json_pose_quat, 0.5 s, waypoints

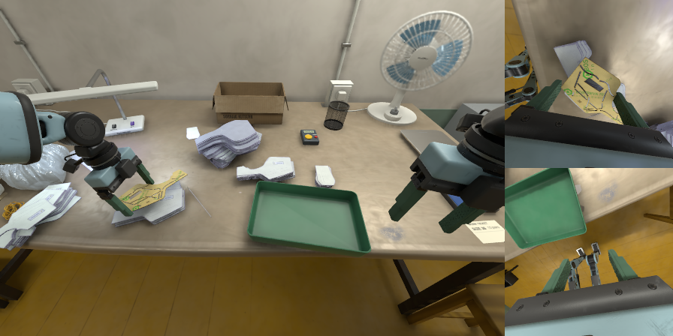R 419 -264 198, -4 11 -99, -18 -98 -10, 70. L 567 318 53, -2 -24 -97, 99 -12 1, 97. Camera 224 3 481, 73 2 -68, 3 -100 0
{"right": {"position": [0.419, -0.264, 0.198], "rotation": [0.051, -0.994, 0.089, 0.023], "gripper": 0.070}, "left": {"position": [0.567, 0.318, 0.053], "rotation": [0.082, 0.744, 0.658, -0.086], "gripper": 0.097}}

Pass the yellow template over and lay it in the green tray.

{"right": {"position": [0.459, -0.161, 0.196], "rotation": [0.190, -0.924, 0.324, 0.075]}, "left": {"position": [0.537, 0.208, 0.109], "rotation": [0.124, 0.860, 0.494, -0.020], "gripper": 0.094}}
